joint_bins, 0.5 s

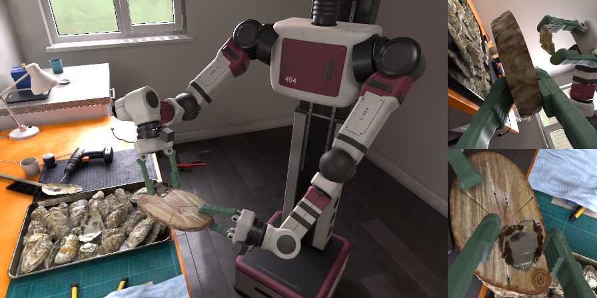R joints 37 28 79 -125 95 -50, 536 -166 863, 26 48 -84, 89 -46 1, 46. L joints 30 -8 24 -66 70 -47, 496 -73 790, 31 -93 17, -6 16 99, 19. Torso joints 682. Camera 935 319 1337, -68 -51 -52, -60 80 -1

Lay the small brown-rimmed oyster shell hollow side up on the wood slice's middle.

117 109 128 110 118 121 97 128 128 128 128 128 128 2 128
